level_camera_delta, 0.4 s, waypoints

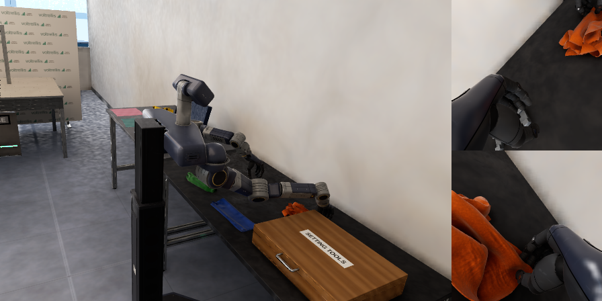R 552 934 1599, 0 100 0, 57 0 82, 15, tips 15 31 124, 21 61 125, 4 60 125, -12 59 122, -28 63 109. L 224 817 1804, -1 100 0, -95 -1 -31, 32, tips 15 -24 124, 21 -70 125, 4 -71 126, -13 -71 122, -27 -73 110. Base. Camera 1799, 3 35 94, 100 -8 0

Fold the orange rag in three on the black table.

R499504500500500500489t500506500i500494500m500494500r500492500l500492500 L500500500500500500501t500500500i500500500m500500500r500500500l500500500 B500500500
